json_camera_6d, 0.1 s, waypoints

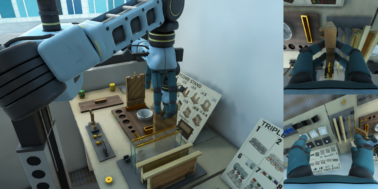R 46 1 521, 0 88 48, -15 -47 87, 112, tips 19 -66 131, 19 66 131, -19 66 131, -19 -66 131. L 111 93 903, 0 88 48, 45 42 -79, 10, tips 19 12 130, 19 -14 131, -19 -14 130, -19 12 130. Base. Camera 717, 0 -88 -48
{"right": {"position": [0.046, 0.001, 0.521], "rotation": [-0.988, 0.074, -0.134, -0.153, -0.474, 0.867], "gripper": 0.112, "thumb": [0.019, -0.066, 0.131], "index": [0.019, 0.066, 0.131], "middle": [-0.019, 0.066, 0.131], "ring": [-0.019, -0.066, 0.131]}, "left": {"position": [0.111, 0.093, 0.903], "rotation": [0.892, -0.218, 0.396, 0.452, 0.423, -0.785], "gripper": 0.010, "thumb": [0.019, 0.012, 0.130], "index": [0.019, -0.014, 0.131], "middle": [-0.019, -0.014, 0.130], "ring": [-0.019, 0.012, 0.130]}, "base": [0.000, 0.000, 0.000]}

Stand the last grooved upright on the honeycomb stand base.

{"right": {"position": [0.046, 0.001, 0.521], "rotation": [-0.988, 0.075, -0.134, -0.153, -0.473, 0.868], "gripper": 0.112, "thumb": [0.019, -0.066, 0.131], "index": [0.019, 0.066, 0.131], "middle": [-0.019, 0.066, 0.131], "ring": [-0.019, -0.066, 0.131]}, "left": {"position": [0.107, 0.042, 0.893], "rotation": [0.892, -0.219, 0.396, 0.453, 0.422, -0.786], "gripper": 0.000, "thumb": [0.019, -0.006, 0.121], "index": [0.019, 0.015, 0.115], "middle": [-0.019, 0.013, 0.115], "ring": [-0.019, -0.014, 0.116]}, "base": [0.001, 0.000, 0.000]}
